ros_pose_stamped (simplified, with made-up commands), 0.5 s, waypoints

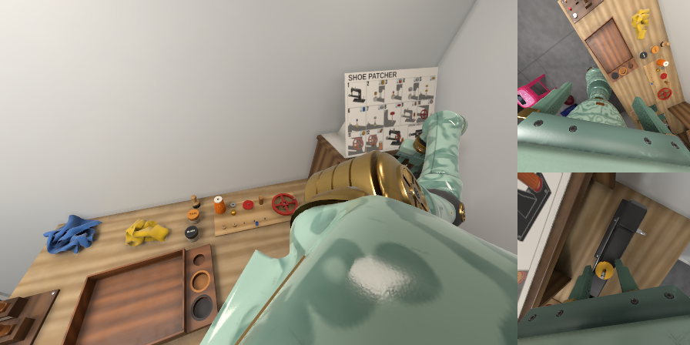R -147 -788 1017, 0 -26 -97, -99 10 -3, 41. L 410 38 1367, 0 0 -100, 0 -100 0, 110. Base. Head -60 42. Camera 85 -73 1451, 37 -64 -67, -87 -50 0
right_pose: {position: {x: -0.1466, y: -0.7882, z: 1.0167}, orientation: {x: 0.664, y: -0.736, z: 0.097, w: 0.087}}
right_gripper: {position: 0.0409}
left_pose: {position: {x: 0.4097, y: 0.0381, z: 1.3668}, orientation: {x: -1.000, y: 0.000, z: 0.001, w: 0.000}}
left_gripper: {position: 0.1100}
base: {forward: 0.0000, left: 0.0000, turn_left: 0.000}
head: {pan: -1.047, tilt: 0.732}

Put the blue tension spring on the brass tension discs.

right_pose: {position: {x: -0.1430, y: -0.7745, z: 1.0367}, orientation: {x: 0.667, y: -0.733, z: 0.096, w: 0.090}}
right_gripper: {position: 0.0417}
left_pose: {position: {x: 0.4102, y: 0.0384, z: 1.3670}, orientation: {x: -1.000, y: 0.000, z: 0.000, w: 0.000}}
base: {forward: -0.0002, left: -0.0001, turn_left: 0.000}
head: {pan: -1.042, tilt: 0.731}
